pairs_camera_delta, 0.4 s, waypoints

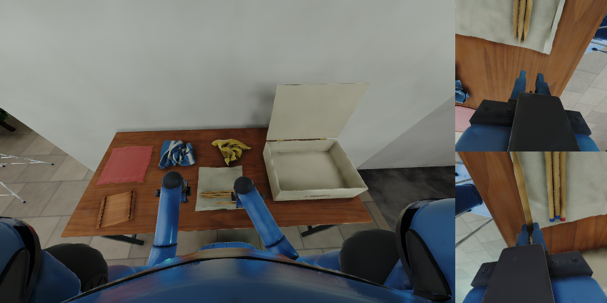R 62 260 775, 0 57 82, -2 -82 57, 11. L -213 235 770, 0 55 83, 5 83 -55, 23. Base. Camera 858, 0 -60 -80

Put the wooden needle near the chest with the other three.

R: position x=-81 y=-46 z=+44 rotation rx=-1.9 ry=-0.9 rz=-0.8 grip=-2 | L: position x=+0 y=+0 z=+0 | base forward=+0 left=+0 turn_left=+0.0
